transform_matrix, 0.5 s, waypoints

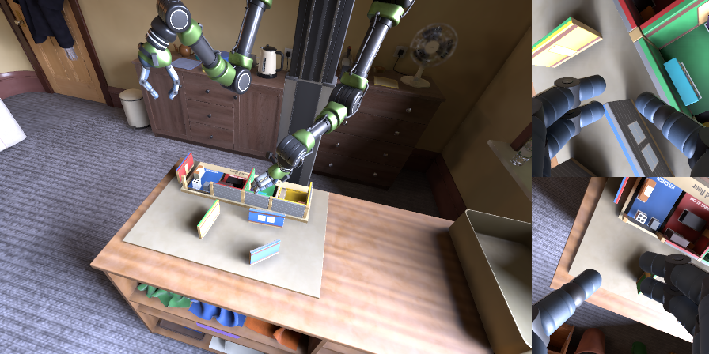R 490 -423 454, 0 0 -100, -56 83 0, 30, tips 0 -24 146, 12 23 146, -12 23 147. L 510 -67 157, 19 -57 -80, -75 44 -49, 24, tips 0 21 146, 12 -20 146, -12 -20 146. Base. Camera 1152 88 825, -72 -15 -68, -28 96 8
right matrix: -0.826 -0.563 0.001 0.490 -0.563 0.826 0.002 -0.423 -0.002 0.000 -1.000 0.454; gripper: 0.030; thumb: 0.000 -0.024 0.146; index: 0.012 0.023 0.146; middle: -0.012 0.023 0.147
left matrix: -0.629 -0.753 0.191 0.510 -0.697 0.439 -0.567 -0.067 0.344 -0.490 -0.801 0.157; gripper: 0.024; thumb: 0.000 0.021 0.146; index: 0.012 -0.020 0.146; middle: -0.012 -0.020 0.146
base: 0.000 0.000 0.000

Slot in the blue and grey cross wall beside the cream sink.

right matrix: -0.826 -0.563 0.001 0.490 -0.563 0.826 0.000 -0.423 -0.001 0.000 -1.000 0.453; gripper: 0.029; middle: -0.012 0.022 0.147
left matrix: -1.000 0.015 -0.004 0.521 0.014 0.739 -0.674 -0.045 -0.007 -0.674 -0.739 0.157
